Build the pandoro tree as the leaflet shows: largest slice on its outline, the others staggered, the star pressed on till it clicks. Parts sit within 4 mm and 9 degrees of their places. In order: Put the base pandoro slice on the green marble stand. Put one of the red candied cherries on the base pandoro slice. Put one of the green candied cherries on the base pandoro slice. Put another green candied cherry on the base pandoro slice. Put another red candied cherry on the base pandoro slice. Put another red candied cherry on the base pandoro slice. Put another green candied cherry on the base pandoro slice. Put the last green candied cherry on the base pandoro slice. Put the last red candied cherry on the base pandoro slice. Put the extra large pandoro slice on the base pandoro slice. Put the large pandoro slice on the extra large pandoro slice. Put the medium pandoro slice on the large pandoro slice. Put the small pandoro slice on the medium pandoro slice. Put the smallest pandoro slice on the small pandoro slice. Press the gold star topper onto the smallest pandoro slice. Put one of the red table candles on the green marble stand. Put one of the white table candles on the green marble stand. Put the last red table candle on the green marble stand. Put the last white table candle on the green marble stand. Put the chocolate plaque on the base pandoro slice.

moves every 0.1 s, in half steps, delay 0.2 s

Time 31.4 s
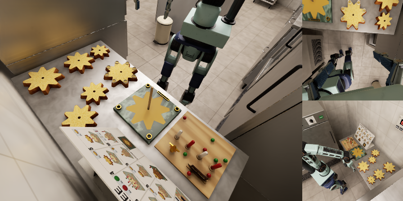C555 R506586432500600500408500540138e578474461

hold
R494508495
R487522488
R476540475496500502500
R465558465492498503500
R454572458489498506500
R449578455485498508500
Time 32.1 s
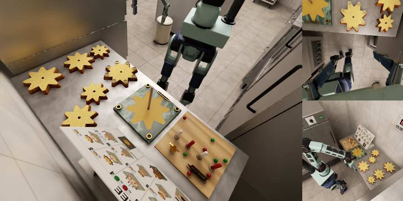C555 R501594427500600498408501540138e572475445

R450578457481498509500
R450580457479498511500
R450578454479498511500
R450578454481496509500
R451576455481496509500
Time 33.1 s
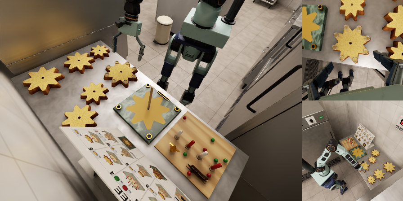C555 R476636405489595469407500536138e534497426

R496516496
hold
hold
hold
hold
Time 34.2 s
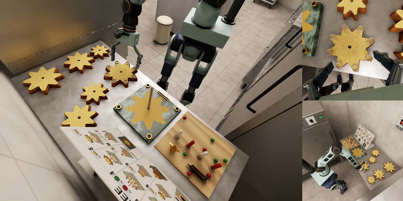C555 R475646400488594468407500536138e526505423

R497522492
R497514494
R497508494
R497502494501500501495
R498498496
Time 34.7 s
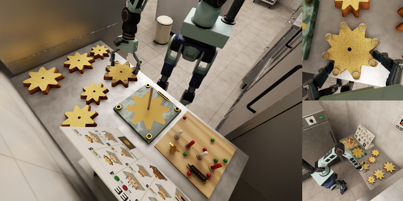C555 R474653398488594468407500536138e523509422

R500496497500500500485
R499498501
R499500501500502503490
R501498501501502501490
R500500503500500500490
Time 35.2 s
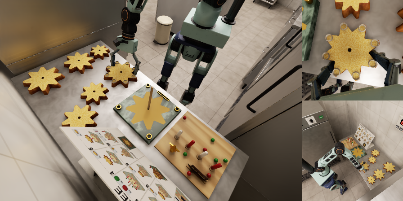C555 R474651397488594468407500536127e524508422

R500500503500500500490
R499500504501500501490
hold
R497502503
R497502503500500500492
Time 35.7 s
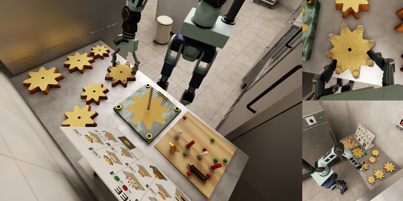C555 R474650398488594468407500536115e525507422

hold
R500502503
hold
hold
R501502501
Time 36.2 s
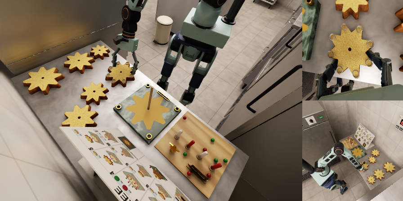C555 R474650398488594468407500536109e525507423

hold
hold
hold
R501500501
hold
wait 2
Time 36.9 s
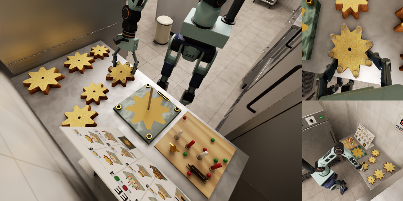C555 R474650398488594468407500537108e525506423

R500500500501498501497
hold
hold
R500500500500500500500
hold
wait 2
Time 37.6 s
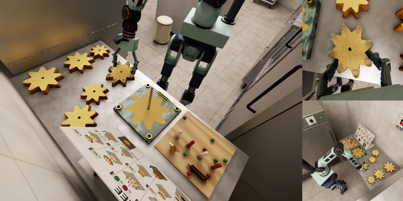C555 R474650398488594468407500536106e525506423

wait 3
R500490500
R500476500
R500458500
R500444500
R503424494500498500500
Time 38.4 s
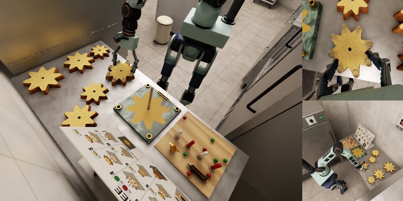C555 R474645398488594468407500536106e528503423

R505410491500496500500
R512404484500492500500
R517408475499488499500e561460507
R523412464497486500500e558464508
R528418455499484501500
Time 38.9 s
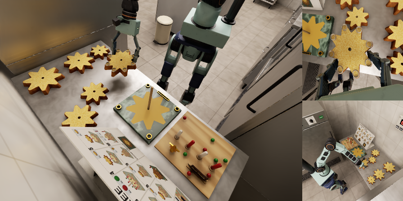C555 R477621395490594467405500530106e544491425

R533426443499484501500
R537436436499486499500
R542448430499486499500
R545456427497486500500
R548464422497484500500
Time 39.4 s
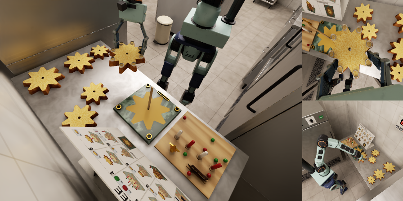C555 R486603379494594465401500517106e557484427

R549470417497484500500
R550476416497484500500
R550478419497486500500
R550482419499488499500
R546492423499490499500
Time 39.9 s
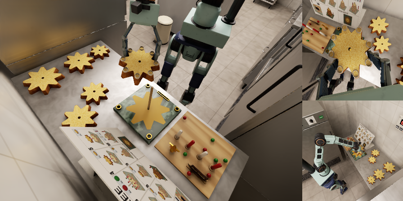C555 R500595357499593463400500503106e563483424

R537510436497492500500e510514468
R527524456
R515528475
R504522490
R501512499
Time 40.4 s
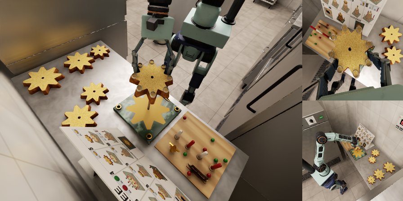C555 R508597342501593463400500497106e565486417

R501504501
hold
hold
R500498500
R500498500
hold
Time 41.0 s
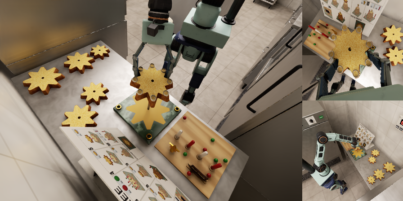C555 R509600342501593462400500497106e565487416

hold
R500502500
R503506500499498499500
R506508500
R503508500
R503508500
R500510500
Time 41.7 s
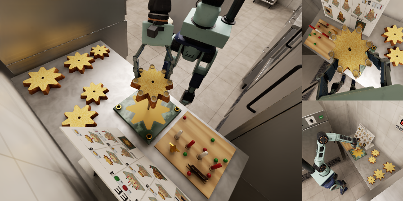C555 R509602342502593462400500497106e564488416

R500510500
R500506500
hold
hold
R500514500
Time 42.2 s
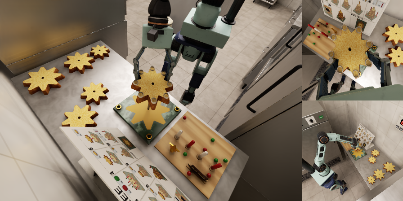C555 R510604342502593462400501496106e563488415

R500532500
R500552500
R500566500
R500576500
R500576500
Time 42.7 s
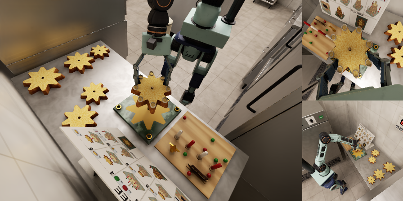C555 R510615342502593462400501496106e559492411

R499576501500500500500
R500576500
R500568500e468536476
R500556500
R500538500
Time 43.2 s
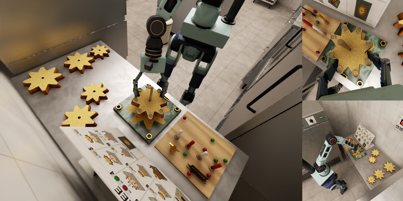C555 R510636342502593463400501496106e550501404

R499528501
R500520500
R500514500
R499508501
hold
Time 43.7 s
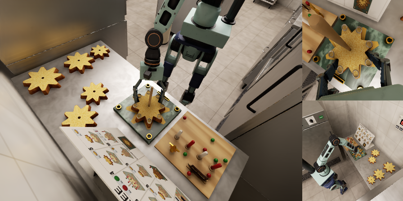C555 R510643342502593462400501496106e546505402

hold
R500506497500500500515
R501510496500500500532
R501516493
R501516493
